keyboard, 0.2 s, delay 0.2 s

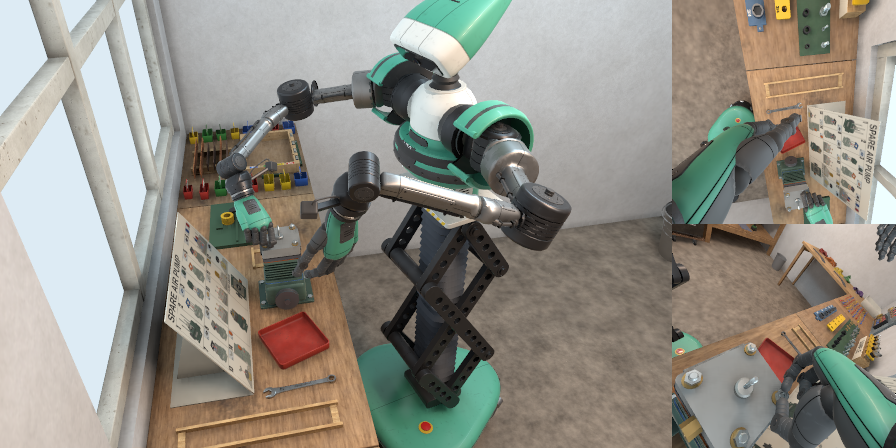R -219 860 1182, 1 100 0, 54 0 -84, 2, tips 18 34 106, 20 57 108, 7 45 63, -10 42 56, -22 42 51. L -83 606 847, -64 41 65, -24 -91 34, 10, tips 69 -88 87, 29 -109 120, 5 -116 127, -18 -110 121, -41 -93 104. Base. Camera 1057, -2 56 83, 100 4 0

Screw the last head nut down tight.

R> a1 e12 x2 L> x1
